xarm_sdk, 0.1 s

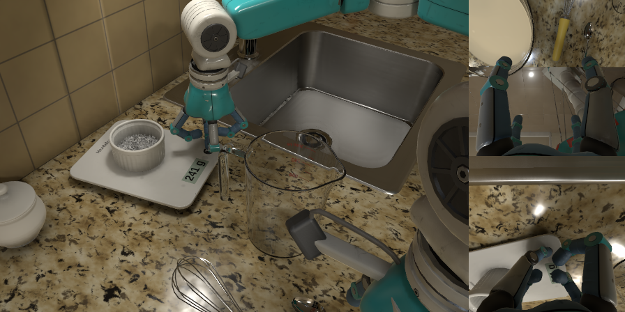R 477 -546 30, 1 0 -100, 1 100 0, 4, tips 0 1 122, 19 0 91, 0 19 91, -19 0 91. L 415 -58 192, 0 0 -100, 0 -100 0, 126, tips 0 73 123, 73 0 123, 0 -73 123, -73 0 123. Camera 559 46 513, -16 -74 -65, -98 19 2
right.set_servo_cartesian([477.3, -546.0, 29.9, 179.9, 0.5, 179.5])
right.set_gripper_position(27)
right.move_thumb(0.0, 1.5, 122.2)
right.move_index(18.8, 0.0, 91.4)
right.move_middle(0.0, 18.9, 90.9)
right.move_ring(-18.9, 0.0, 91.4)
left.set_servo_cartesian([414.7, -58.2, 192.2, 180.0, 0.1, 0.0])
left.set_gripper_position(850)
left.move_thumb(0.0, 72.7, 123.1)
left.move_index(72.8, 0.0, 123.1)
left.move_middle(0.0, -72.8, 123.1)
left.move_ring(-72.8, 0.0, 123.1)

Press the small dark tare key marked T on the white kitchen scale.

right.set_servo_cartesian([477.7, -545.2, 30.5, 179.9, 0.3, 179.6])
right.set_gripper_position(39)
right.move_thumb(0.0, -0.4, 122.8)
right.move_index(19.0, 0.0, 91.3)
right.move_middle(0.0, 19.1, 91.2)
right.move_ring(-19.0, 0.0, 91.3)
left.set_servo_cartesian([415.0, -58.5, 192.0, 180.0, 0.1, 0.0])
